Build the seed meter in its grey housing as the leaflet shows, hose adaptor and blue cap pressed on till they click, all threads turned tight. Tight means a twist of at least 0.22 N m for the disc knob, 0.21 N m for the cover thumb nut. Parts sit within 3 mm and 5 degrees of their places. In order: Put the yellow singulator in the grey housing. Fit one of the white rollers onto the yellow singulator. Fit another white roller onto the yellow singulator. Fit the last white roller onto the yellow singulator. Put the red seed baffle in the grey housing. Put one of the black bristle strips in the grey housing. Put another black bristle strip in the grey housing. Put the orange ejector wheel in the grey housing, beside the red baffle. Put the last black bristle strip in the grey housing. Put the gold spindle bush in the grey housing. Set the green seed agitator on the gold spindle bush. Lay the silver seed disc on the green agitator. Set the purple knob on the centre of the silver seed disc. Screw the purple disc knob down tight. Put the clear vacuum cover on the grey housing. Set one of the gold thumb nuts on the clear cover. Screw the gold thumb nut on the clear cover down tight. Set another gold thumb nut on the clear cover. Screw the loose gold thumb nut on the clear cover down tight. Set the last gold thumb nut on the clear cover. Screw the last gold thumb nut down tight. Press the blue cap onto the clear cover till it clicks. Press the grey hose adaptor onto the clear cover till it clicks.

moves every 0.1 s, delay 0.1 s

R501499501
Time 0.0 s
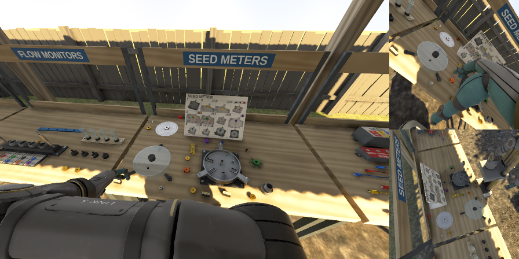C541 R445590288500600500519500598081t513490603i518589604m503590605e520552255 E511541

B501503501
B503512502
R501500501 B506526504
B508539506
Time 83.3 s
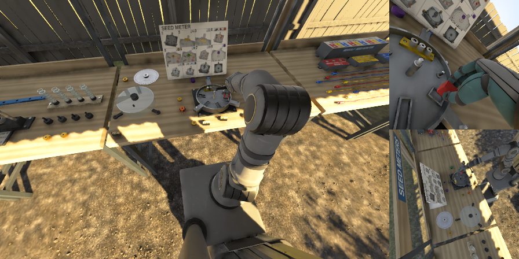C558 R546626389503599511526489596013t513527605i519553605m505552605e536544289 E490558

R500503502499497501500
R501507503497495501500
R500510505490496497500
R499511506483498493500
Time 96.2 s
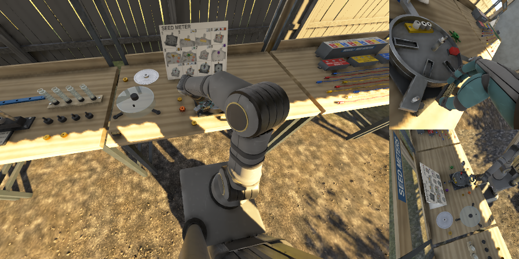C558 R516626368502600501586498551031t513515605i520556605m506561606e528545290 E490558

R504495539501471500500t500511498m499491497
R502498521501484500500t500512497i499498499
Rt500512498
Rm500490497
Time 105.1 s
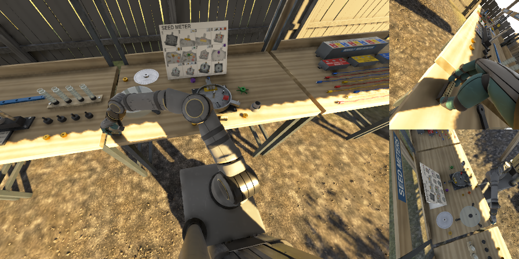C558 R401637333497600500400497492032t513517604i520562605m505561605e503577319 E490558

hold
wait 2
R501498500
hold
hold
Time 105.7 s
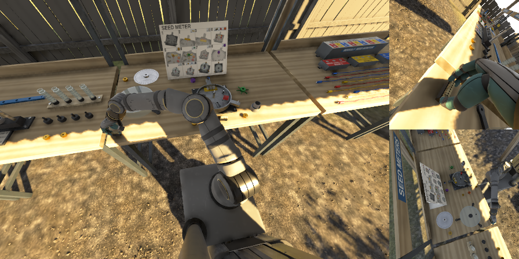C558 R401637332497600500400497492032t513516604i520561605m505561605e503577319 E490558

R509492504500501500500
R518483510
R535469520500502500500
R548462529500503500500t500512498e544479506
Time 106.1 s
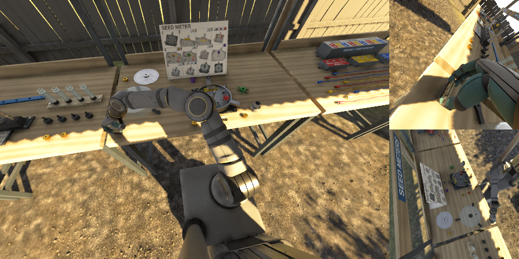C558 R406633335497600500400497493032t513516604i520561605m505561605e508574320 E490558

R560466535500504500500
R566478538500505500500
R569490540499505500500
R570496540499505499500
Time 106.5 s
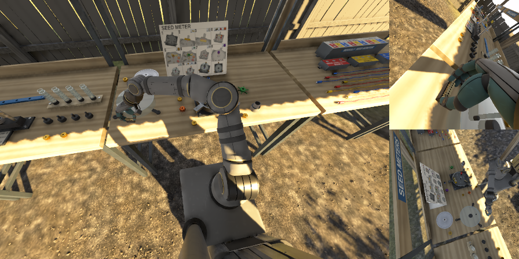C558 R424624346497600500400497498032t513516604i520561605m505561605e522568321 E490558

R570499540499504499500
R569500540500504499500e548503499
R568500540500504500500
R568500540500505500500
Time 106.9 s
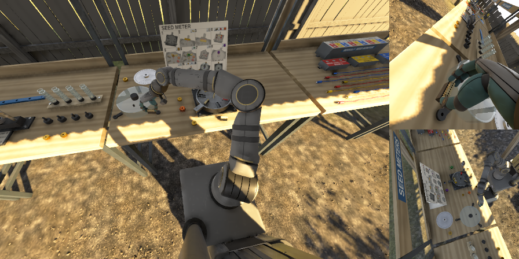C558 R451623361497600500400497504032t513516604i520561605m505561605e544568321 E490558

R568500540500505500500
R569500540500504499500
R569500540500504499500
R568500540500504499500
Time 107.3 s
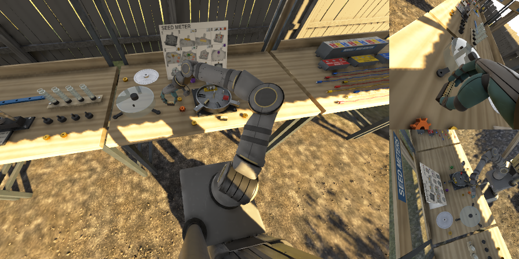C558 R474623375497600500400497509032t513516604i520561605m505561605e556571319 E490558

R568500539500505500500e523515500
R568499539500505500500e520517501
R566500538500505500500
R561500535500504499500
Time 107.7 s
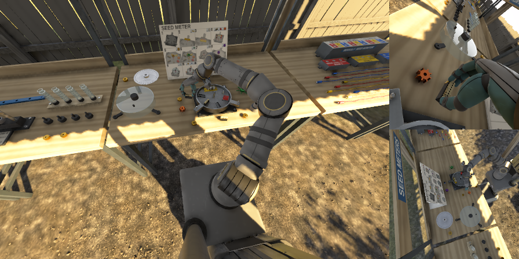C558 R498623388497600500401497515032t513516604i520561605m505561605e563576319 E490558

R547500528500503499500
R533500519500502499500
R517500510
hold
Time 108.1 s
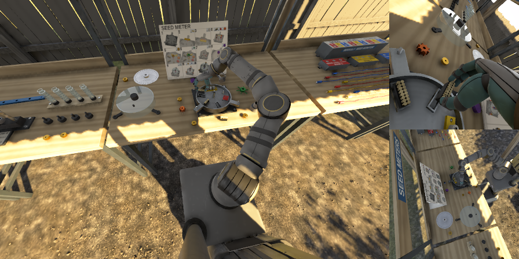C558 R511624396497600500402497518032t513516604i520561605m505561605e564580320 E490558

hold
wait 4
R499500500
hold
hold
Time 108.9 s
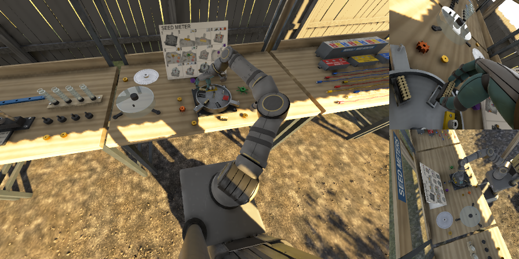C558 R511624396498600500402498518032t513516604i520561605m505561605e564580320 E490558

hold
R500504501500499501500
R500509501501498502500
R502513499509499506500
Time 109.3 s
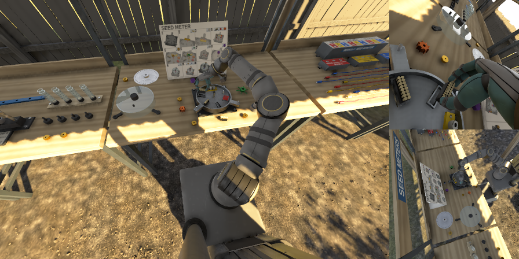C558 R511624396497600500402497517032t513516604i520561605m505561605e564580321 E490558

R503512496516500510500
R503508495516501509500
R502505496
R500504499
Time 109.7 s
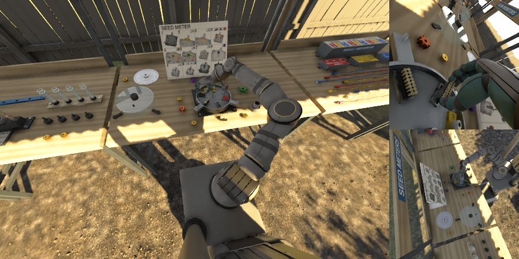C558 R511628396488598516402485516032t513517604i520561605m505561605e573582315 E490558

R500503500t499512498
R501502500499499500500
R502501500497499500500
R502502502491499501500
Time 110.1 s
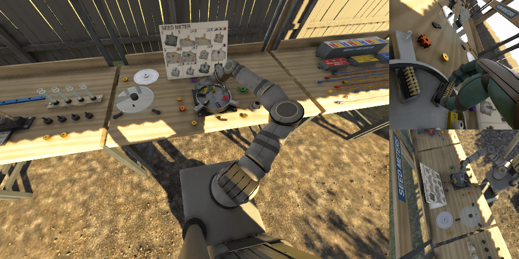C558 R512629396487598515402485515032t511517604i520561605m505561605e573582315 E490558

R501502504486499500500
R499503505487499496500
R497503504492499491500
R497503502497500490500t502511498
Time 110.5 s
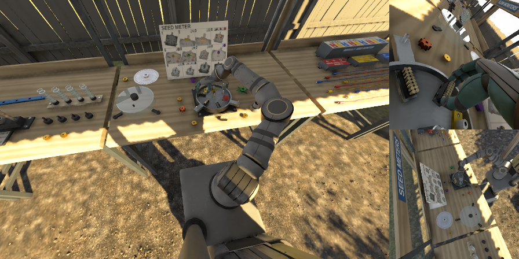C558 R512630397491600502402490516032t511517604i520561605m505562605e567584320 E490558

R497504500499500493500
hold
hold
hold
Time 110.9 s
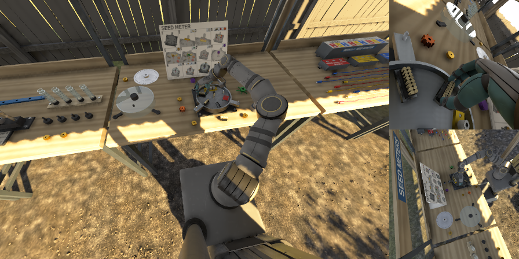C558 R511631397497600501401497516032t512517604i520561605m505561605e565583321 E490558

Rt500509498i499495499m500495498
Rt500503500i500498500m500498500
Rt500499500i500501500m500501500
Rt500499500i500502500m500502500
Rt500499500i500502500m500502500
Rt500498500i500503500m500503500
Rt500495500i500505500m500505500
Ri500504500
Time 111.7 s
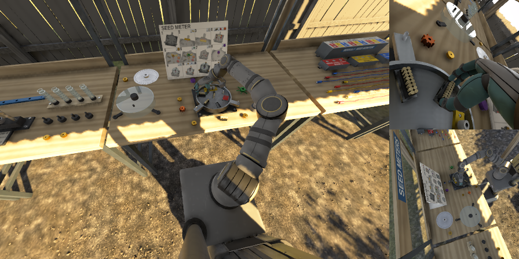C558 R511631397497600501401497516040t512513605i520566605m505566605e565583321 E490558

Rt500497500
hold
R500498500
R499492500t501500500
R497485498500501500500
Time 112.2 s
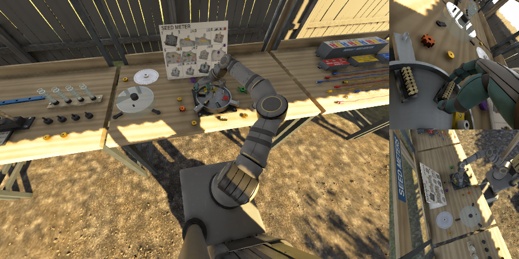C558 R511631397497600501401497516045t512510605i520568605m505568605e565583321 E490558

R487482490500502500500
R476484480499504500500t500498500i500503500m501502500e504483488
R461489468500506500500e505477483
R451496460500508500500e502473481
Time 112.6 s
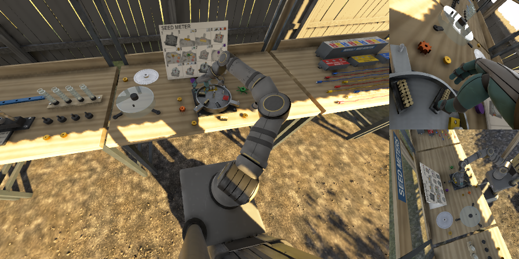C558 R506626393497600501402497519047t513510605i520569605m505569605e565577318 E490558

R446504455500509500500m500501500e497470481
R448511457499509500500
R459517466499507501500
R471519476500505501500
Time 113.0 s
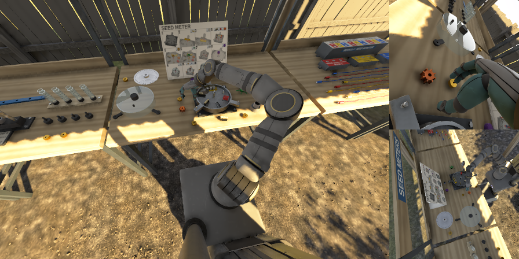C558 R490627380498600501404497528049t513508605i520571605m506570605e564569313 E490558

R485514487
hold
R499501499
hold
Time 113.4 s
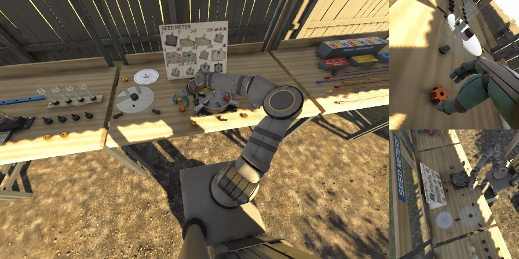C558 R483632373497600501405497532050t513508605i520571605m506570605e562566312 E490558

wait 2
R500508502500502500500
R500516503500503500500
R500521503
R501519502t500503500i500497500m500497500
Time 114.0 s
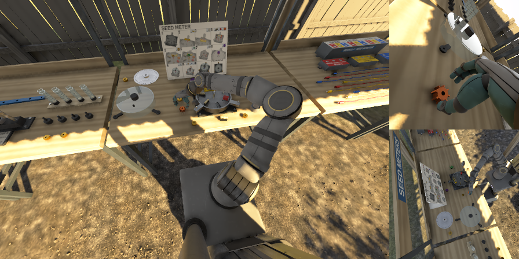C558 R482634374497600501406497534050t513508605i520571605m506570605e561566313 E490558

R501514501i500498500m500498500
R500509500t500508499i499496500m500496499
Rt500501500i500499500m500499500
Rt500505500i500496500m500497500
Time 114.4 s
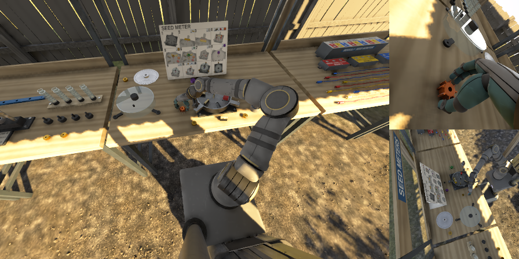C558 R483640374497600501406497535042t513513604i520568605m505567605e561568314 E490558

Rt500498500i500499500m500499500
Rt500502500i500498500m500498500
Rt500504500i500495500m500495500
hold
Rt500504500i500495500m500495500
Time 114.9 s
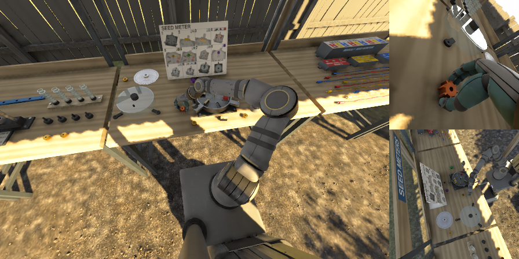C558 R482640374497600501406497535033t513517604i520562605m505562605e561568314 E490558

Rt500504500i500495500m500495500
Rt500504500i500495500m500495500
Rt500499500i500495500m500498500
Rt500504499i500499499
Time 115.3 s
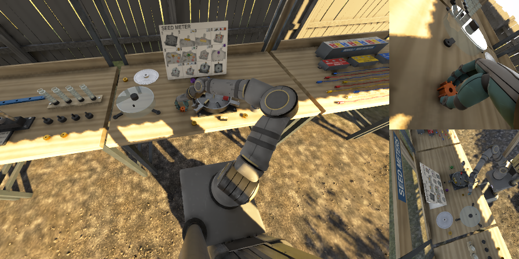C558 R482640374497600501406497535028t513518605i520558605m505559605e561568314 E490558

Rt501510498i499497499m500497499
Rt501515497i499495499m500495498
hold
Rt501513497i499492499m500493498
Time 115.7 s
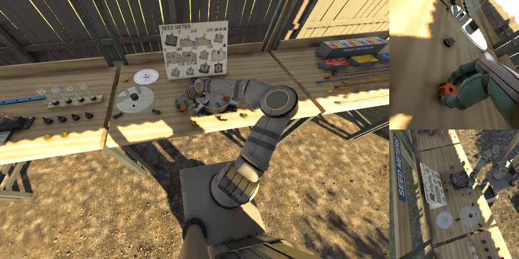C558 R482640374497600501406497535025t513521604i520558605m505558605e561568314 E490558

Ri499492498
hold
hold
R508495504500502500500
R516488508500505500500
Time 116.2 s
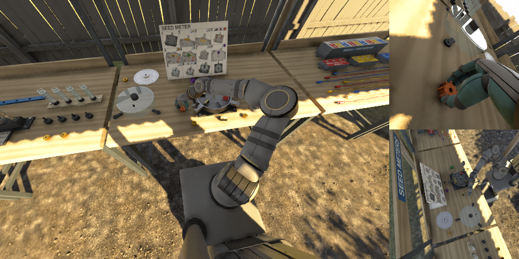C558 R483640374497600501406497535025t513520604i520557605m506558605e561568314 E490558

R533475516500510500500
R546464521499514500500
R558455527500517500500
R563453530500519500500
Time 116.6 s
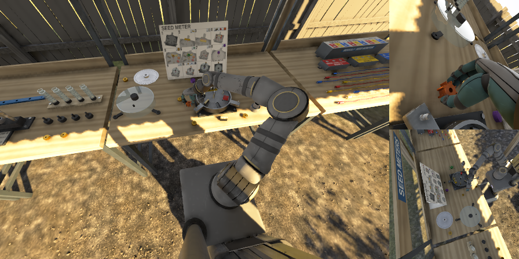C558 R497629381497600501412497548025t513520604i520557605m506558605e565564308 E490558

R565458531500520500500
R565468531500520500500e508496487
R565483531500520500500e508502493
R565498531500520499500e509507499
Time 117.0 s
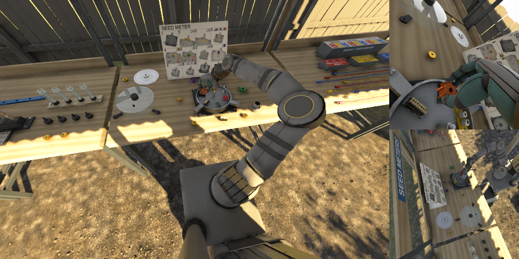C558 R519617392497600502426496567025t513520604i520557605m506558605e568562302 E490558

R564514530500520499500
R559524527500518499500
R546526522500514500500
R532521515500510500500
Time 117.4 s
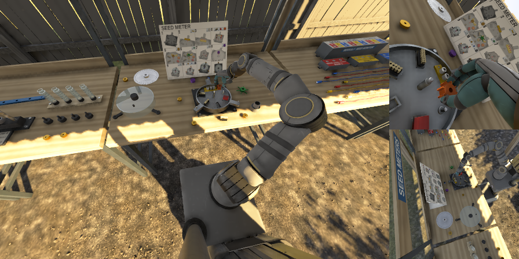C558 R538622400498600502441497581024t513520604i520557605m506558605e571565303 E490558

R516512508
R507505503
hold
hold
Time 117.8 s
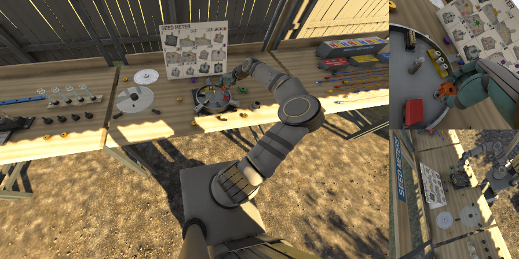C558 R544627403498600502446497584024t513520604i520557605m506558605e572568305 E490558

hold
R499503501
R499506501501499500500
R499509501
R499508500
R499510500
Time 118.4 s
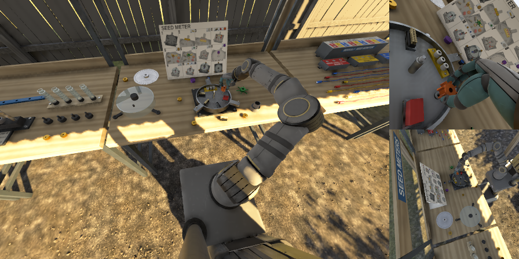C558 R544629403498600503446496584024t513520604i520557605m506558605e572568305 E490558

R499512500
R500512500
R500508500
R500504500
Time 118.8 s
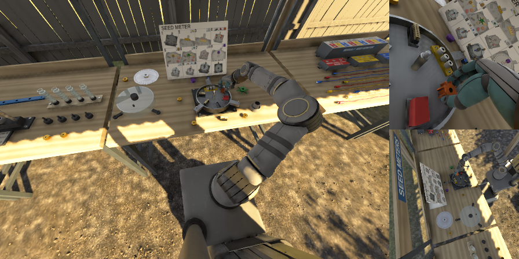C558 R543632403498600503446496584024t513520604i520557605m506558605e573570306 E490558

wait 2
Rt501510498i499495499m500496499
Rt500503500i500498500m500499500
Rt500499500i500501500m500501500
Rt500499500i500501500m500501500
Rt500498500i500502500m500502500
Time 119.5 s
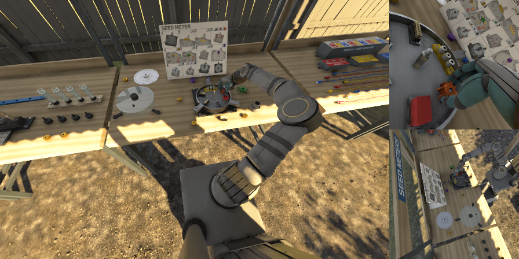C558 R543633403498600503446496584027t513519605i520558606m506559605e573570306 E490558

Rt500498500i500502500m500502500
Rt500494500i500506500m500506500
Rt500493500i500506500m500506500
Rt500493500
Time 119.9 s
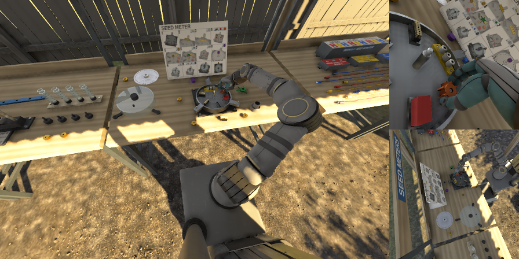C558 R543633403498600503446496584037t512514605i520564606m506564605e573570306 E490558

Rt500498500
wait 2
R500498500
R500492500
R500485499500499501500t500498500i500503500m500502500
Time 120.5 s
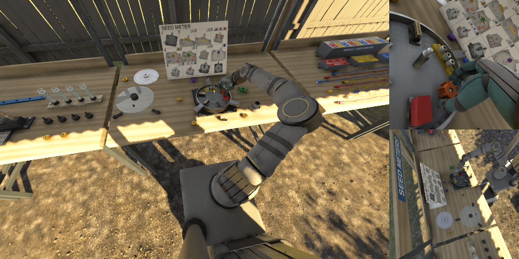C558 R543633403498600503446496584041t512512605i520566606m506566605e573570306 E490558

R500481493500496501500t500496500i500506500m500505500
R499483484499490500500t500496500
R498489465499480499500
R496495447499469499500
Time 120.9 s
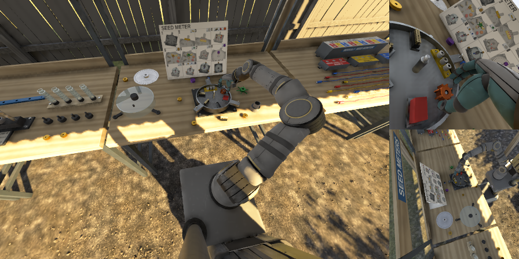C558 R543627400498600503440496580049t512509605i520571606m506570605e575568302 E490558

R495499431500460500500e531510465
R495500423499454500500e531514464
R495500421499453500500e527515466
R495501426499456499500
